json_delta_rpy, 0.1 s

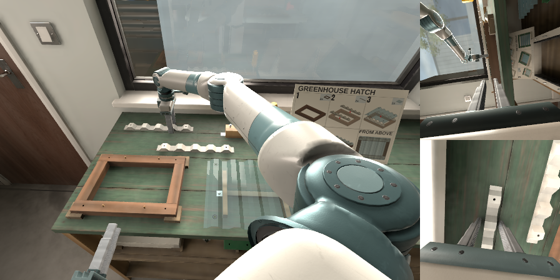R 768 -451 15, 0 0 -100, -68 73 0, 52. L 482 -18 38, 68 -73 0, 0 0 -100, 22. Base. Head -45 44. Camera 113 -59 643, 51 -51 -70, -71 -71 0

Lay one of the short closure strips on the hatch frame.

{"right": {"position": {"x": -0.2, "y": -0.4, "z": 0.2}}}
